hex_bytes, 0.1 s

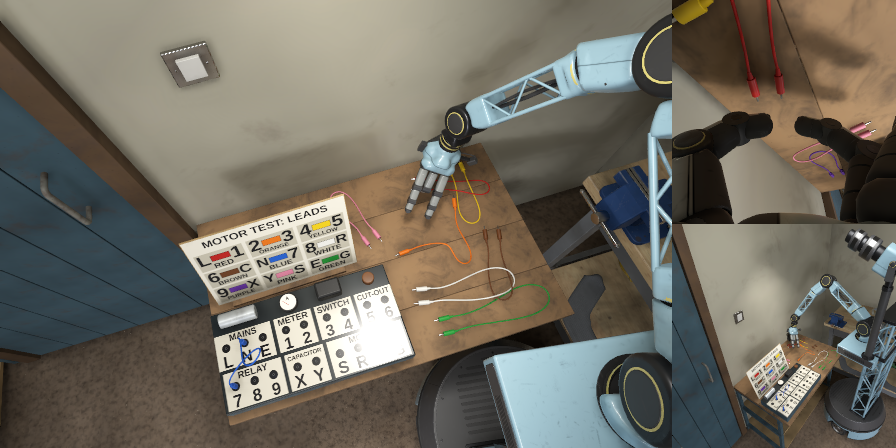R 188 1094 649, -29 96 -2, -20 -8 -98, 23, tips 0 -24 158, 30 125 157, 0 22 160, -30 125 157. Camera 1172, -6 91 42, 100 6 0

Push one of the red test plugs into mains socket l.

80E7F78127F57FA7FADA2800800800800800800800800800800800800
